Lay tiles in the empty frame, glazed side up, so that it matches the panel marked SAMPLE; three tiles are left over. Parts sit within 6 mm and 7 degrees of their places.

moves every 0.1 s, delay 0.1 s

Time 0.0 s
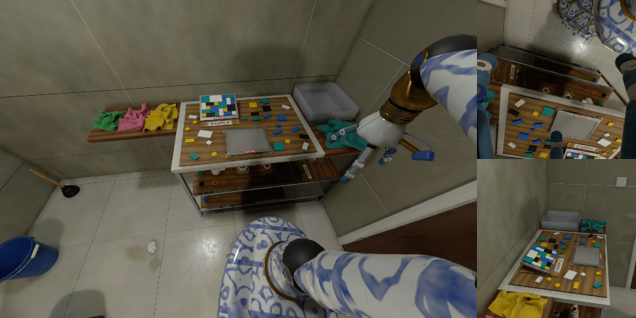C552 R580590317499600500400499510142t500418647i571541647m429541647e553531242 E506553

hold
B502499501
B507497503
B513494505
B519491508
B525489511
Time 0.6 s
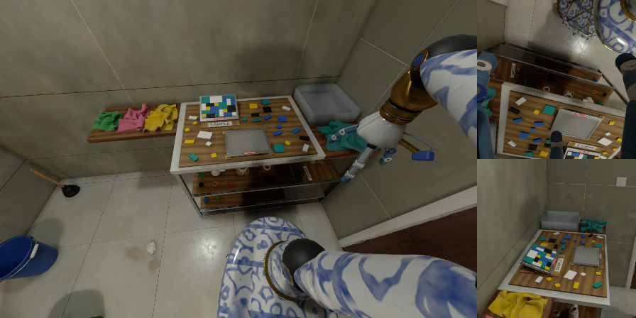C552 R580590317499600500400499510142t500418647i571541647m429541647e553531242 E506553

B531486513
B536484515
B541483517
B544481519
B546480519
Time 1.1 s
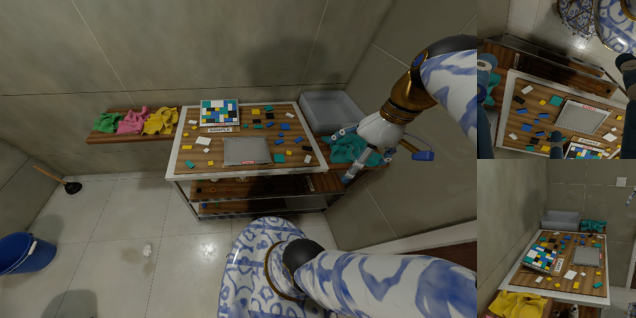C552 R580590317499600500400499510142t500418647i571541647m429541647e551531239 E506553

B548479520
B548479520
B548479520
B546480520
B545481519
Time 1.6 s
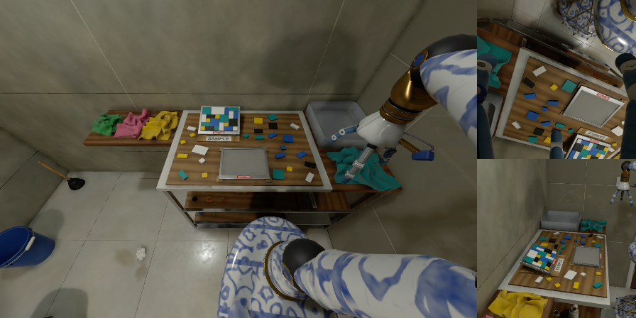C552 R580590317499600500400499510142t500418647i571541647m429541647e552531241 E506553

B541482517
B538483516
B532486513
B527488511
B521490509
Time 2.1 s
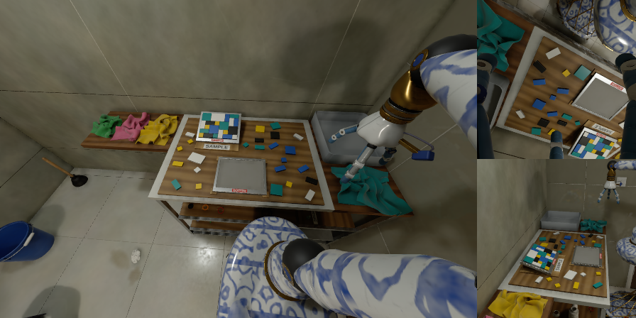C552 R580590317499600500400499510142t500418647i571541647m429541647e553531241 E506553

B515493506
B508496503
hold
hold
hold
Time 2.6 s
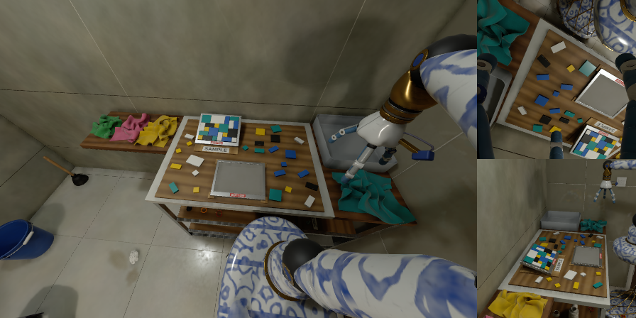C552 R580590317499600500400499510142t500418647i571541647m429541647e553531242 E506553

hold
R486507504t500505500i496498500m504498500
R472513507500501500500t500510500i491495500m509495500
R464517510t500512500i490494500m510494500
R461519511t500510500i491495500m509495500
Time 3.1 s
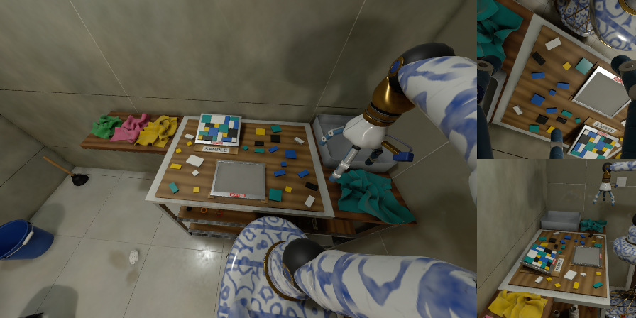C552 R570595320500600499401500511129t500427647i563536647m437536647e552531241 E506553

R460520511501501501500t500507500i491495500m509495500
R460519511t500506500i491495500m509495500
R460519510500501501500t500505500i491495500m509495500
R459519511500501501500t500506500i491495500m509495500
R459520511501501500500t500507500i491494500m509494500
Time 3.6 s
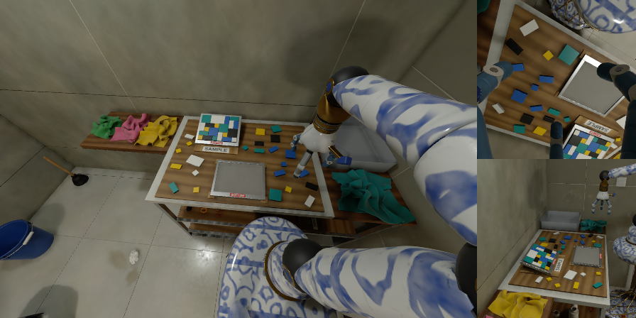C552 R548606326500600499401500513103t500437647i550529647m450529647e549530246 E506553

R459520511t500508500i491494500m509494500
R460519511501501501500t500508500i490494500m510494500
R459519511t500508500i490494500m510494500
R460519511500501501500t500508500i490494500m510494500
R459520511t500508500i489494500m511494500
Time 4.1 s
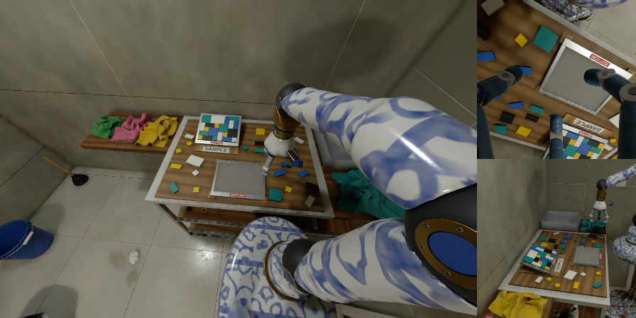C552 R525617331500600499401501515074t500450647i536521647m464521647e543529257 E506553

R460520511501501501500t500510500i489494500m511494500
R459519511t500512500i495497500m505497500
R459519511501501501500t500512500i495497500m505497500
R460519511t500512499
R459519511501501501500t500503499i493496498m507496498
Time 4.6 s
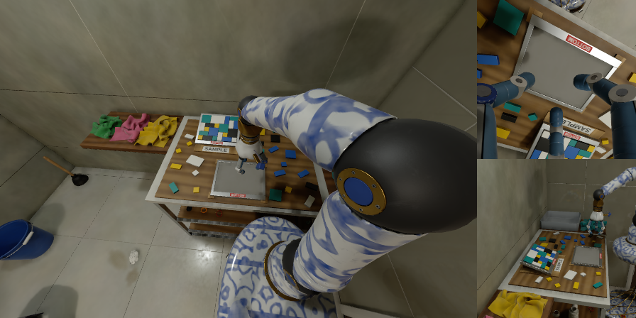C552 R503628337501600500401501517047t500466647i526515647m474515647e532530270 E506553

R459520511501501501500t500502500i499500500m501500500
R459520511500501501500t500502500i498499499m502499499
R459519512500501501500t500507499i495497498m505497498
R460519512501501501500t500503500i501501500m499501500e472513519
R459520511501501501500
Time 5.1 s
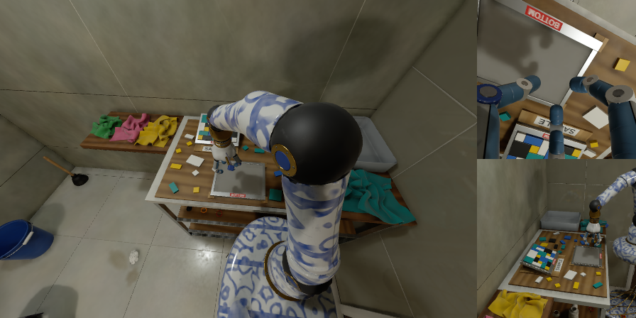C552 R481639342501600499402501519035t500472646i521512645m479512645e518536283 E506553

R459520511501501501500
R459520512501501501500
R460520511501501501500
R461521510501501501500
R462523511501501501500
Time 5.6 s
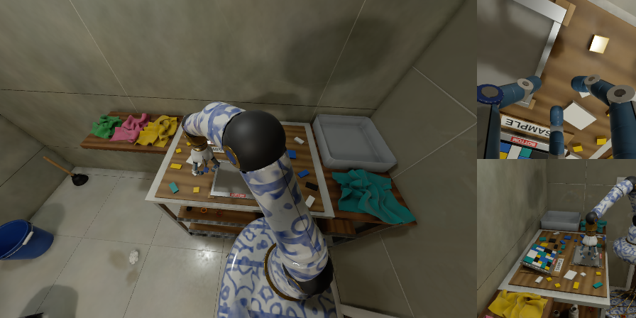C552 R459650348500600500402501521042t500471647i525514646m475514646e502547293 E506553

R463525511501501501500
R470523509501501501500
R477518506
R488510504
hold
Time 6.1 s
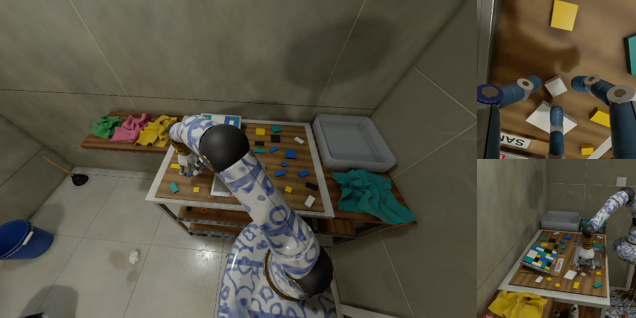C552 R444661351500600500403500523042t500471647i525515646m475515646e492559299 E506553

hold
R500499500
hold
hold
R498505500500501500500
R496510500
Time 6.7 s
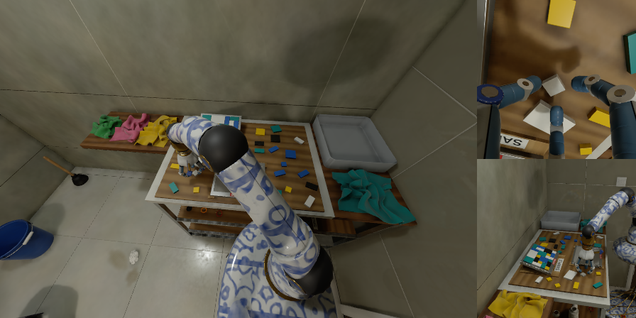C552 R444661352500600500403500523042t500471647i525515646m475515646e492559299 E506553

R496513500
R498513500
R499511500
R500508500
hold
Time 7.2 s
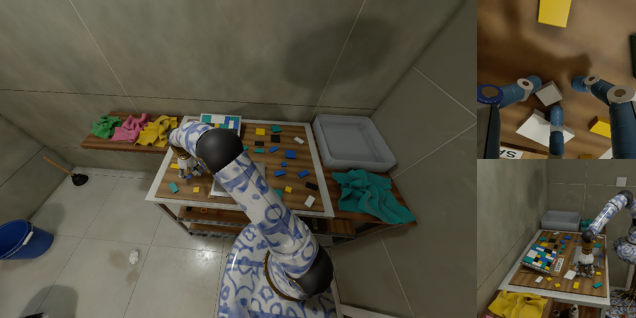C552 R442668352500600500403500523042t500471647i525515646m475515646e490562301 E506553

hold
R500500500
hold
hold
R500501500
Ri501500500
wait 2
Rt500506500i496498500m504497500
Rt500511500i491495500m509494500
Rt500512500i490494500m510494500
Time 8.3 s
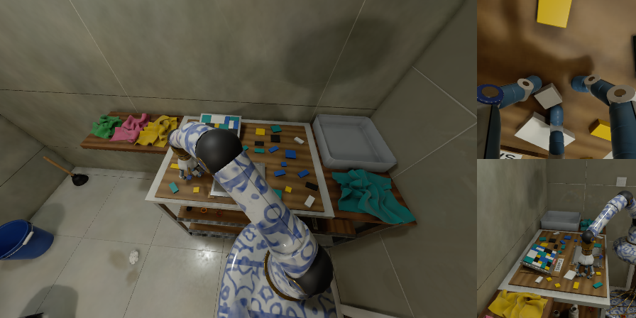C552 R442668352500600500403500523036t500473647i522513646m478513647e489563301 E506553

Rt500513499i490494500m510494500
Rt500503498i499499499m502498498
Rt500504497i500500498m503496497
R499497500500501500500m503496496
R500487500t500509497i496498498m507494497
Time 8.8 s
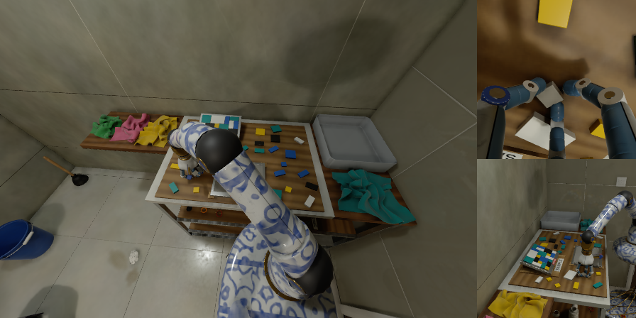C552 R443668352500600500403500524026t500477647i515509645m482512647e489563301 E506553

R508477498499504500500t500508498i496498499
R521472494499510501500e514477487
R534477489498514500500m506492497
R544488486497515500500
R548497486497515500500
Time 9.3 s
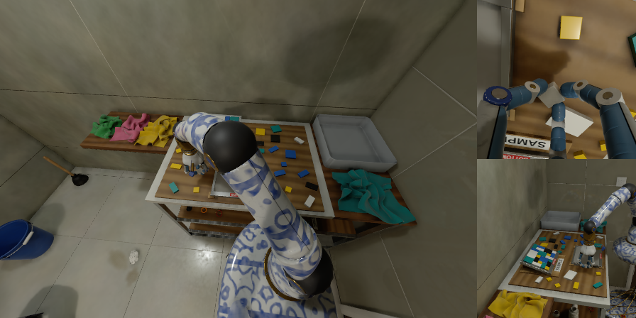C552 R453657348499600498408500539021t500479647i512507644m483513647e496553296 E506553

R550499485497515499500
R549499484497516499500
R550500485497516498500
R550500485496515498500m505491497
R550500484496516498500
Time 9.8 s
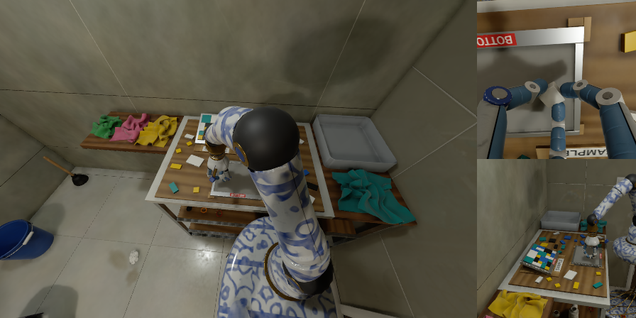C552 R483657339499600493425504566021t500479647i512507644m483513647e512541289 E506553

R550500485497516498500
R549500485497515498500
R549502485497515498500e515493492
R549505486497515498500
R543506487497514498500
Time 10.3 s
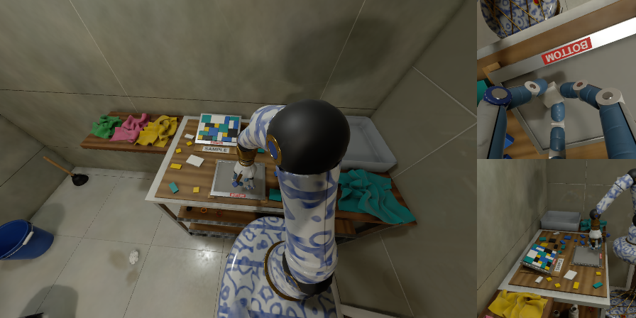C552 R511658331498599488449509585022t500479647i512507644m482512647e522535284 E506553

R534506489498510498500
R522505493498506498500
hold
R502500500
R500500500
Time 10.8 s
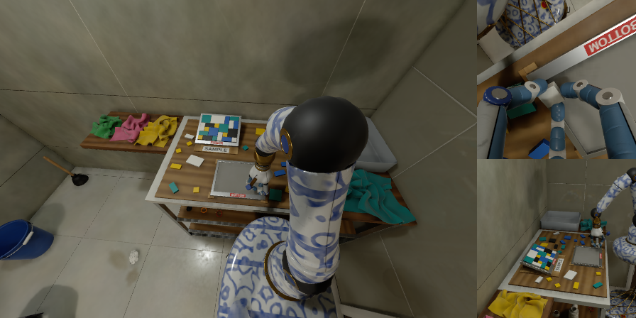C552 R521660328499599486458512590022t500479647i512507644m482512647e525535285 E506553

hold
R500502501
R499505501500502500500
R499508501
R499509501500501500500
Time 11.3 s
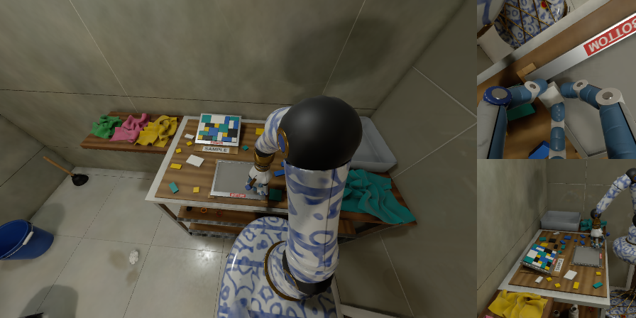C552 R521662328499599486460513591022t500479647i512507644m482512647e524536287 E506553

R499508501
R500505500
R500503500
hold
hold
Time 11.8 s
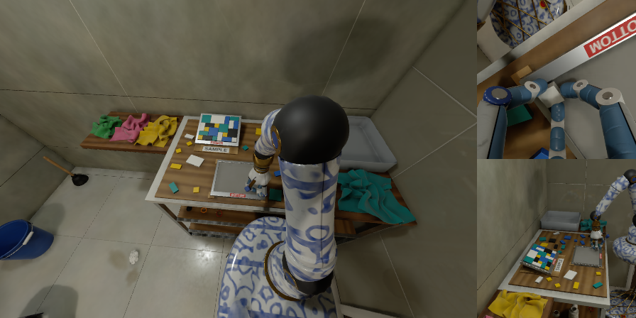C552 R520664328499599486460513591022t500479647i512507644m482512647e523537289 E506553

Rt500505498m504494498
Rt500502499m501498499
Rt500499500m499500500
Rt500499500i501501500m499501500
Rt500498500i502501500m498501500
Rt500498500i503502500m497501500
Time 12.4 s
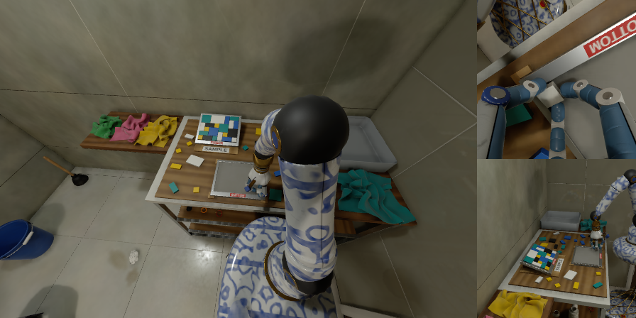C552 R520664328499599486460512591024t500477647i512507644m482513647e523537289 E506553

Rt500495500i507504501m494503500
R500500500500501500500t500493499i510505502m491503500
Rt500495499i509505502m491503500
Ri507504502m492502501
Rt500501500
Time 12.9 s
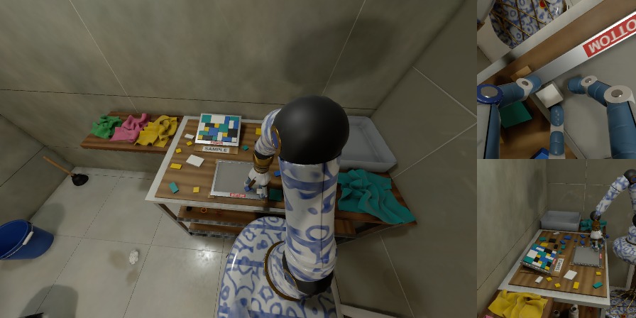C552 R520664328499599486461512591041t500470646i522513646m474515646e523537289 E506553

Rt500501500
R501499500m496501501
R501492500
R502484501500499500500
R508476507502495500500i501500500m502499500
R516472514503491501500m504499500
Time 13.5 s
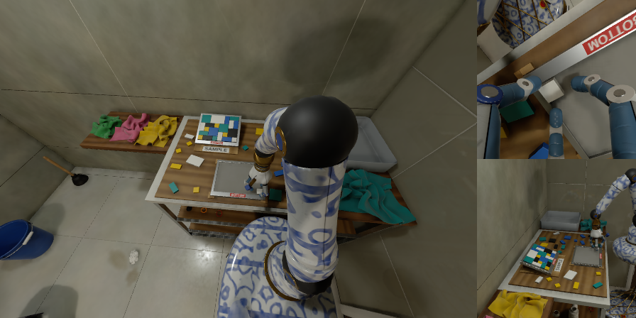C552 R521660329499599487459512590045t500471646i524514646m470516647e526535284 E506553

R525480521504489501500
R531492527504489500500m503499500
R534500530504489500500
R535505530504488500500
R532512527505488499500
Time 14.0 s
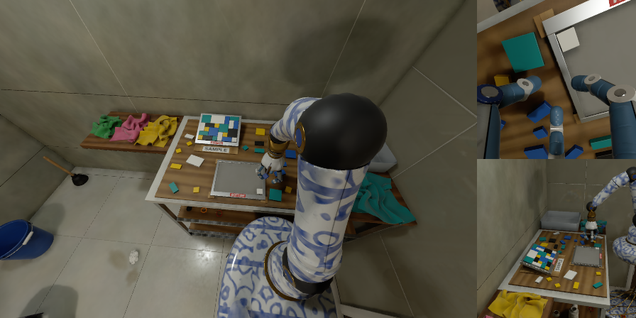C552 R536653343499600494441504581042t500471646i525514646m475515647e531536289 E506553

R528517525505489499500
R522518519504492499500
R515516513503495499500e501509517
R507509506502497500500
R502503502501499500500
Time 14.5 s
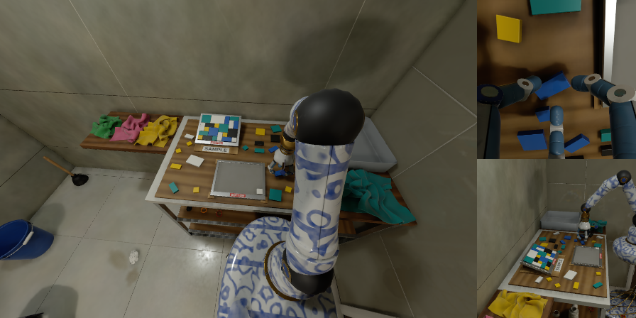C552 R548662354500600500429500570042t500471646i525514646m475515647e533541299 E506553

hold
hold
R498504500
R497509500
R498512500
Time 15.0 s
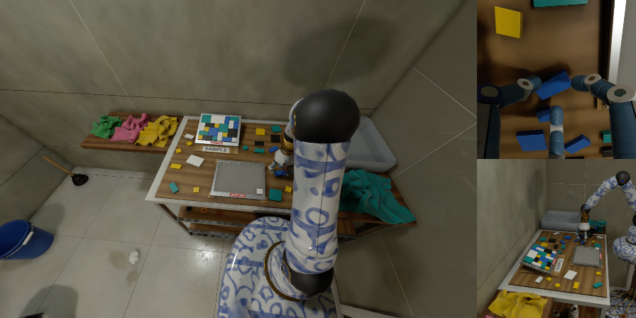C552 R548663354500600500429500570042t500471646i525514646m475515647e533542301 E506553

R499513501500501500500
R499510500
R500507500
R500504500
hold
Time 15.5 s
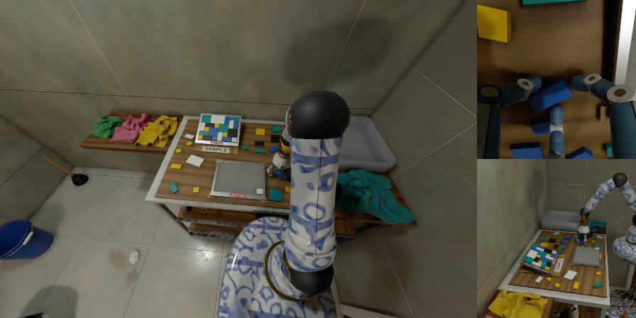C552 R548668354500600500429500571042t500471646i525514646m475514647e533544304 E506553

hold
Rt500502500i498500500m503499500
Rt500508500i493497500m507496500
Rt500512500i490495500m511494500
Rt500512500i490495500m511494500
Rt500512500i490494500m512493499
Rt500502499i498498499m505497498
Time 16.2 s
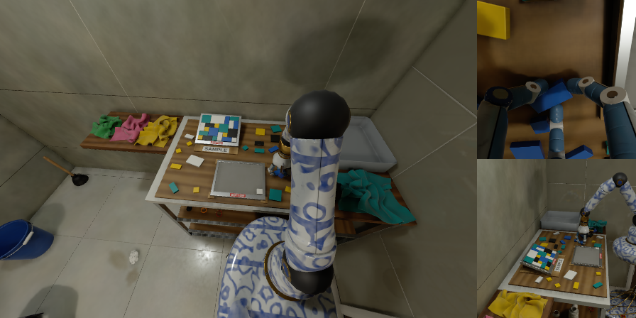C552 R548668355500600501429499571029t500481648i518511648m478513649e533544303 E506553

Rt500504497i494496496m510494495
Rt500504496i494495495
R500501498i494496496m511494495
R499492497
R497482497499501500500i495497498
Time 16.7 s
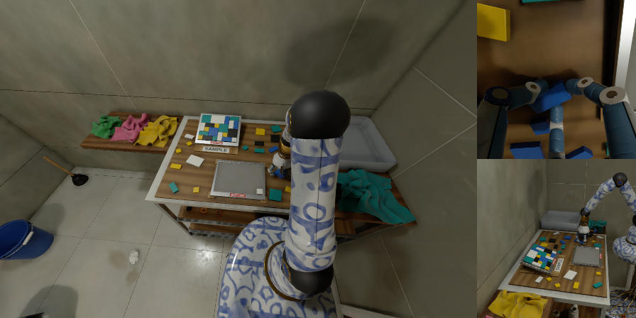C552 R548667354500600501429500571027t500480647i518510646m479512647e533543302 E506553

R488474493498504500500t500504498i497499499m506496497
R478473487496508500500
R467482480496510500500i496498498m506495497
R460493476496511500500t500505498i495498498m507495497
R457499473495511500500i494497498m508494497
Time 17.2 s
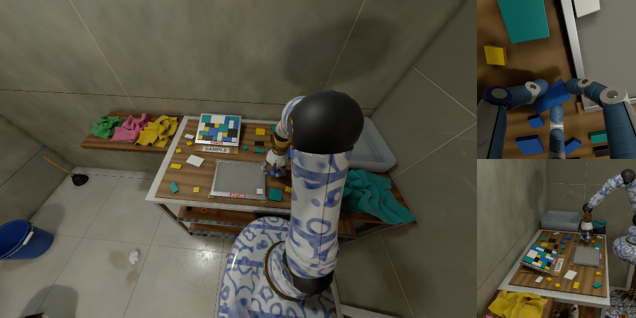C552 R534657345500600495441504580027t500480646i518510646m479512647e528537291 E506553

R458501474495510500500
R458504474495510501500i495497498
R460507475495510501500
R468508480497508500500
R477507485498505500500
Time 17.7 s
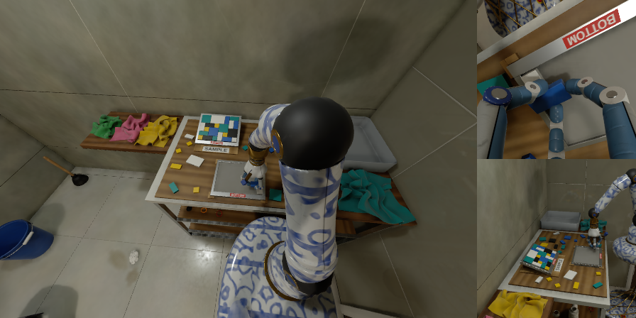C552 R513659331500599488456511589027t500480646i518510646m479512647e521536286 E506553

R488503492i496498498m506495497
R496501498t500504499i497499499m505496498
hold
hold
R499502500499501500500m505495498
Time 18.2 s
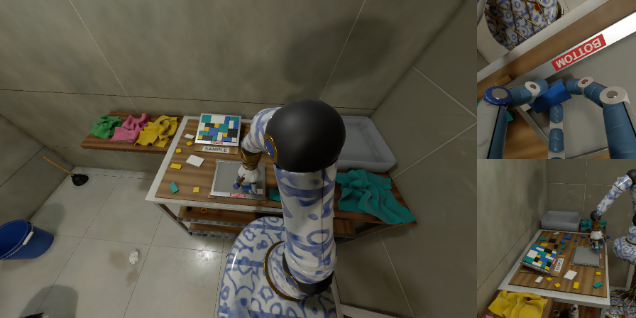C552 R509660329499599487458512590028t500480647i518510646m479512647e520537286 E506553

R499506499500502499500e491503503
R499507499500502498500e491504502
R499507499
R500505500
R500504500
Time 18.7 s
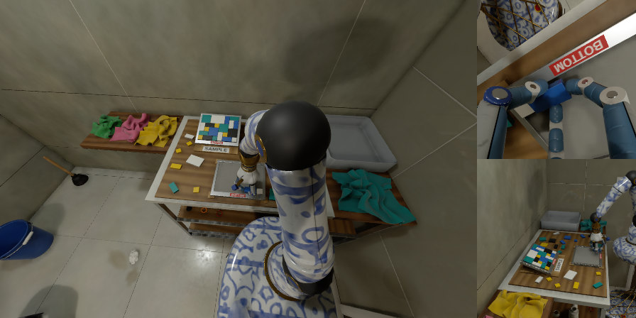C552 R509664329501599486460513591028t500480647i518510646m478512647e517538287 E506553

hold
R501501499
hold
hold
Ri498497499
hold
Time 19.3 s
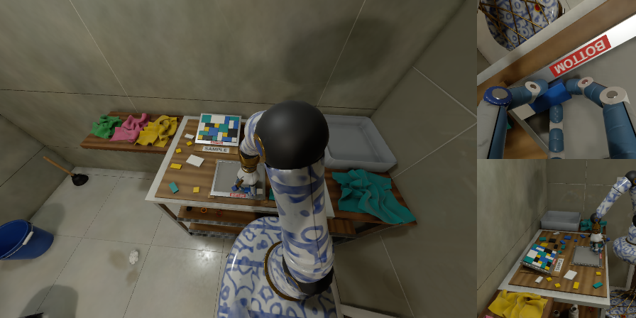C552 R509664329500599486460513591028t500480647i518510646m479512647e517538288 E506553

Rt500504498i498498499m504497498
Rt500501500i499500500m501499500
Rt500499500i500501500m499500500
Rt500499500i501501500m499501500
Rt500498500i502502500m498501500
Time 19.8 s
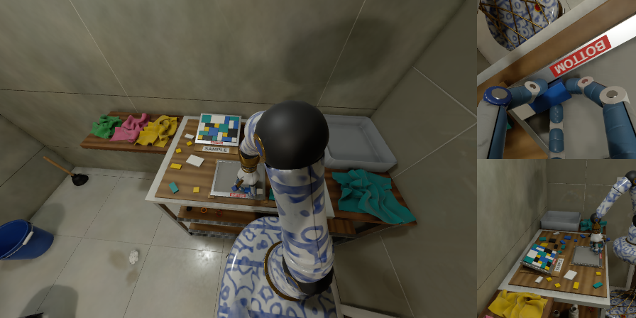C552 R509664329501599486460513591029t500478647i519510646m479512647e517538288 E506553

Rt500498500i502502500m497501500
Rt500493499i505503500m494503500
Rt500489499i509506500m488507500
Rt500485499i514508500m482510499
Rt500483500i516509500m477513499
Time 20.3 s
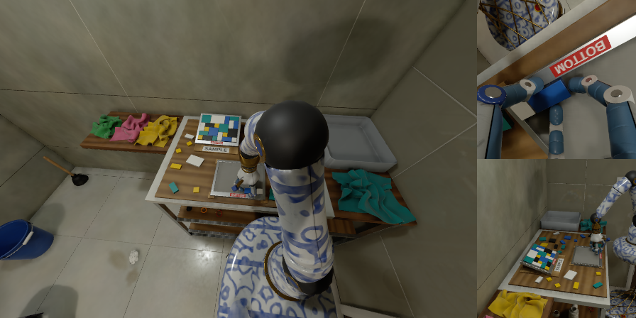C552 R509664329500599486460513591045t500469646i525515646m473515646e517538288 E506553

Rm479513498
Rm483511498
Rm488508499
Rm494504500
Rm498502501
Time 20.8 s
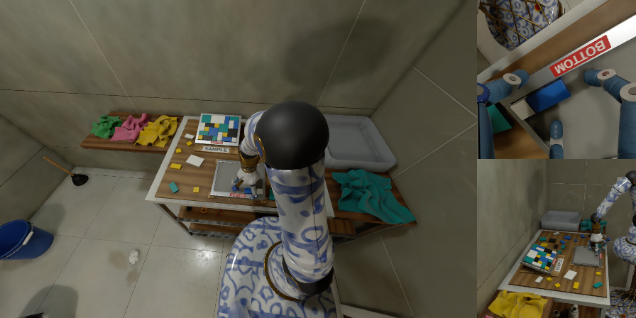C552 R509664329501599486460513591082t500455646i539522646m451529644e517538288 E506553

Rm500500502
R501499501m502499502
R501490501m504498502
R502480504500501500500m505497502
R509474515501500500500m507496501
R516474529m507496500
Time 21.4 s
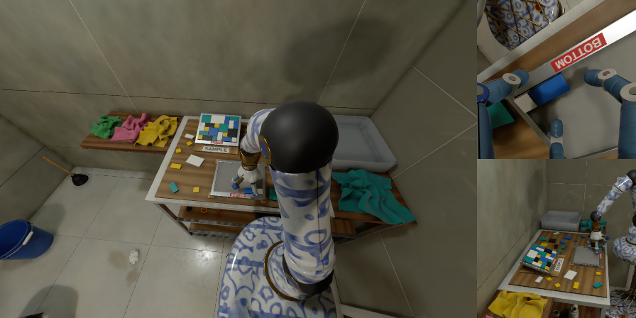C552 R510658331501599487461512591079t500455646i539522646m455526647e520536284 E506553

R522484540502500500500
R525495547
R526499549502499500500
R526500548503499499500
R526500548
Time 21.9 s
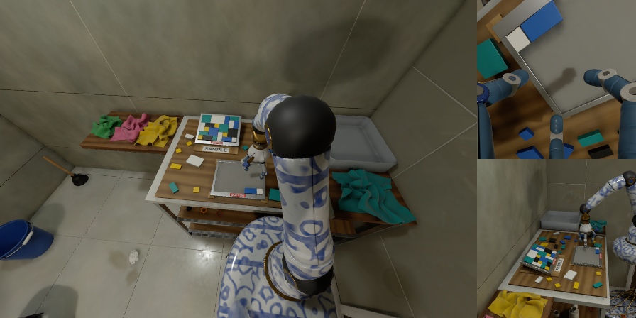C552 R522652354500599490460509591075t500455646i539522646m460523647e521542297 E506553

R526501548503500500500e502520532
R526501548503500500500
R526500548503499500500
R526500549503499500500
R526501549504500500500
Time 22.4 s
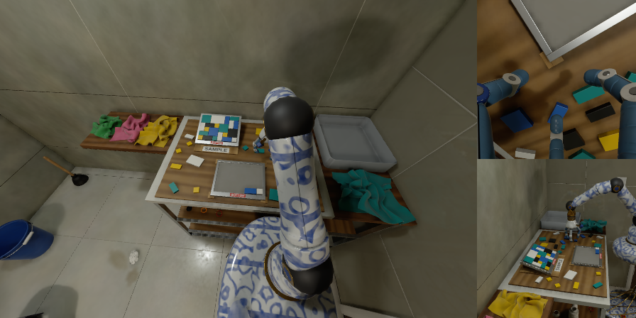C552 R536652381500600493459506591075t500455646i539522646m461523647e525555315 E506553

R526502548504500500500
R525504547503499500500
R524511547503499500500
R522518544504500500500
R518520534
